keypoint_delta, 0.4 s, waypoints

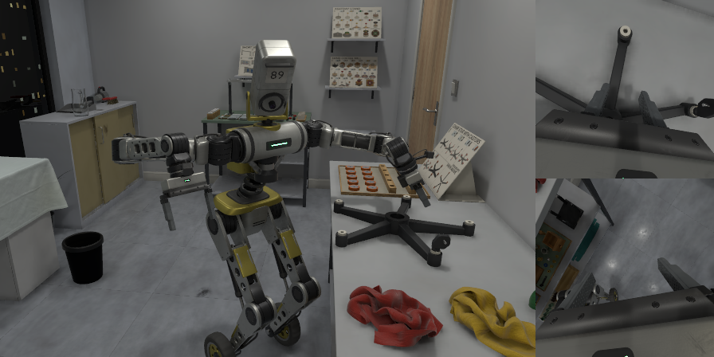R -199 451 1024, 23 93 -29, -79 0 -62, 110. L 538 506 1328, 51 86 -7, -13 0 -99, 52. Base. Camera 634, 0 31 95, 100 0 0

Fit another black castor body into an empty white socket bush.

R500500500500500500500500500 L550496638489507507487507498 B500500500
